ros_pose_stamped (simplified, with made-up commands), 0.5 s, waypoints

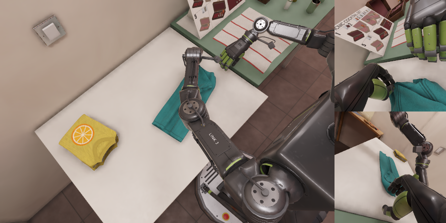R 463 -259 68, 2 22 -98, 15 96 22, 41, tips 15 19 124, 21 75 125, 4 75 125, -13 75 122, -28 77 109. L 592 -160 51, 1 -2 -100, -60 80 -2, 0, tips 16 -45 122, 21 -58 125, 4 -57 125, -13 -54 122, -28 -56 109. Base. Camera 168 379 942, 34 -25 -91, -67 -74 -4
right_pose: {position: {x: 0.4627, y: -0.2589, z: 0.0679}, orientation: {x: 0.074, y: 0.991, z: 0.110, w: 0.004}}
right_gripper: {position: 0.0408}
right_thumb: {thumb_x: 0.0148, thumb_y: 0.0188, thumb_z: 0.1240}
right_index: {index_x: 0.0210, index_y: 0.0745, index_z: 0.1252}
right_middle: {middle_x: 0.0038, middle_y: 0.0747, middle_z: 0.1252}
right_ring: {ring_x: -0.0126, ring_y: 0.0751, ring_z: 0.1217}
right_little: {little_x: -0.0277, little_y: 0.0774, little_z: 0.1095}
left_pose: {position: {x: 0.5924, y: -0.1600, z: 0.0513}, orientation: {x: -0.314, y: 0.949, z: -0.013, w: 0.001}}
left_gripper: {position: 0.0000}
left_thumb: {thumb_x: 0.0156, thumb_y: -0.0447, thumb_z: 0.1216}
left_index: {index_x: 0.0211, index_y: -0.0582, index_z: 0.1249}
left_middle: {middle_x: 0.0039, middle_y: -0.0567, middle_z: 0.1248}
left_ring: {ring_x: -0.0127, ring_y: -0.0541, ring_z: 0.1220}
left_little: {little_x: -0.0280, little_y: -0.0556, little_z: 0.1093}
base: {forward: 0.0000, left: 0.0000, turn_left: 0.000}

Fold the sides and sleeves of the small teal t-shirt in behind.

right_pose: {position: {x: 0.4616, y: -0.2587, z: 0.0691}, orientation: {x: 0.091, y: 0.993, z: 0.082, w: 0.005}}
right_gripper: {position: 0.0484}
right_thumb: {thumb_x: 0.0148, thumb_y: 0.0147, thumb_z: 0.1240}
right_index: {index_x: 0.0210, index_y: 0.0775, index_z: 0.1252}
right_middle: {middle_x: 0.0038, middle_y: 0.0777, middle_z: 0.1252}
right_ring: {ring_x: -0.0126, ring_y: 0.0781, ring_z: 0.1217}
right_little: {little_x: -0.0277, little_y: 0.0804, little_z: 0.1095}
left_pose: {position: {x: 0.6066, y: -0.1623, z: 0.0356}, orientation: {x: -0.340, y: 0.941, z: -0.003, w: 0.000}}
left_thumb: {thumb_x: 0.0169, thumb_y: -0.0531, thumb_z: 0.1184}
left_index: {index_x: 0.0206, index_y: -0.0511, index_z: 0.1227}
left_middle: {middle_x: 0.0041, middle_y: -0.0539, middle_z: 0.1237}
left_ring: {ring_x: -0.0127, ring_y: -0.0540, ring_z: 0.1220}
left_little: {little_x: -0.0280, little_y: -0.0555, little_z: 0.1093}
base: {forward: -0.0001, left: 0.0000, turn_left: -0.001}
